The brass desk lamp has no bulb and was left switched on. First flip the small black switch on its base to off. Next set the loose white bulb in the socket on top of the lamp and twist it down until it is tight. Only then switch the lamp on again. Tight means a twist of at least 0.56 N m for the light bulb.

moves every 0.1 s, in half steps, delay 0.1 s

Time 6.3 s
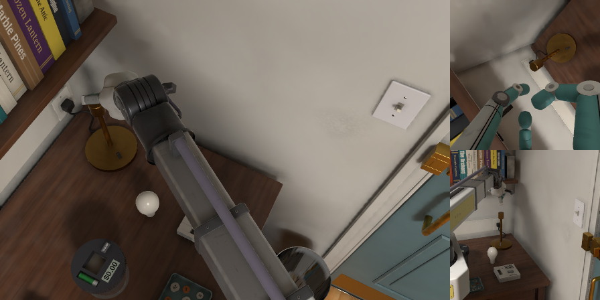C560 R451694396462572558468549419009t500500647i516509609m484510608e486650339

R502552499e500544500
R502552499e500544500
R500552500e498544501
R500552500e498544501
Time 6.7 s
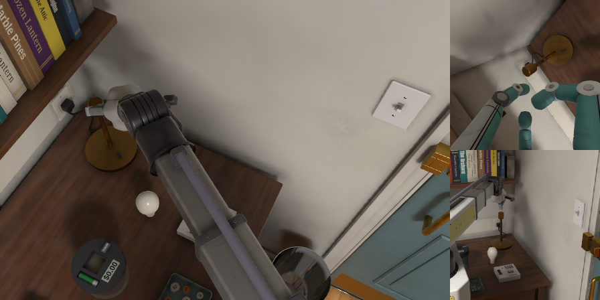C560 R451704396462572558468549419009t500500647i516509609m484510608e486660339

R500548500e500544500
R500548500e500544500
R500550500e500544500
R500552500e498544501
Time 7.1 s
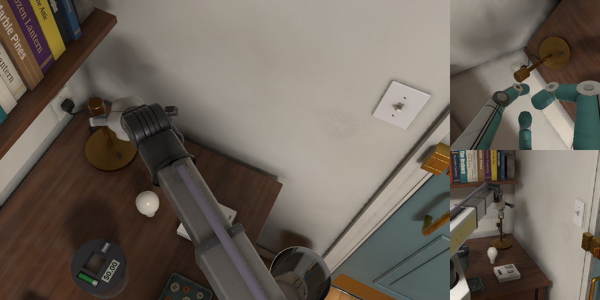C560 R451713396462572558468549419009t500500647i516509609m484510608e486667339

R500552500e498544501
R500548500e500544500
R502550499e500544500
R502550499e500544500
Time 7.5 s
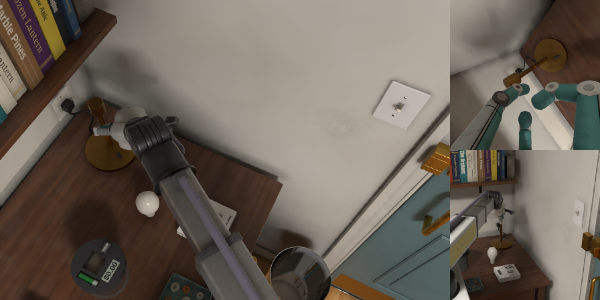C560 R451724396462572558468549419009t500500647i516509609m484510608e486680339

R500550500e498544501
R500550500e498544501
R500550500e498544501
R500552500e499544503
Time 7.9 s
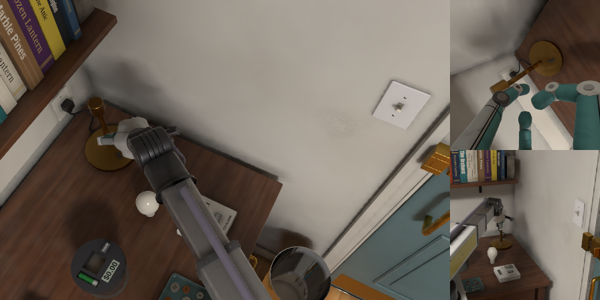C560 R451734396462572558468549419009t500500647i516509609m484510608e486690339

R500552500e499544503
R500552500e498544501
R500548500e500544500
R500548500e500544500
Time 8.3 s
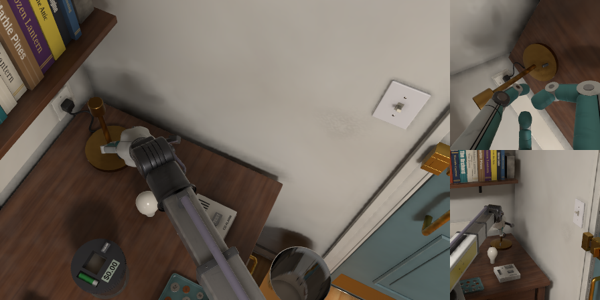C560 R451743396462572558468549419009t500500647i516509609m484510608e486697339

R500550500e500544500
R500552500e498544501
R500550500e500544500
R502550499e500544500
